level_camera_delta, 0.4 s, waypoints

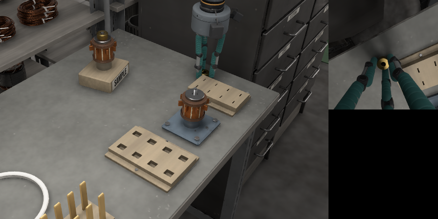R 146 672 1030, 1 100 0, 94 -1 -34, 29. Camera 689, 3 62 78, 100 -4 0

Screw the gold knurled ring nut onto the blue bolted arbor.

R500497500500500500471
